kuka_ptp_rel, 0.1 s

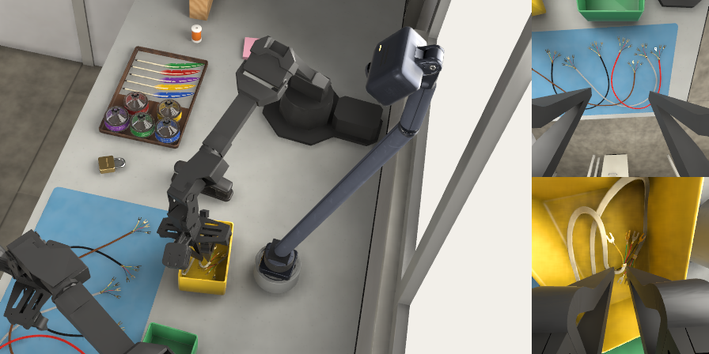R joints 73 37 73 17 71 -24, 155 34 834, -26 8 -96, -97 -4 26, 14. L joints 29 -7 98 1 91 27, 337 317 1026, -3 0 -100, 3 100 0, 66. Camera -93 767 2220, 11 -58 -81, -96 -29 8

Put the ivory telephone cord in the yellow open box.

R: PTP_REL {A1 0.00, A2 0.03, A3 -0.01, A4 0.01, A5 0.33, A6 0.00}
R: GRIP(13.9)
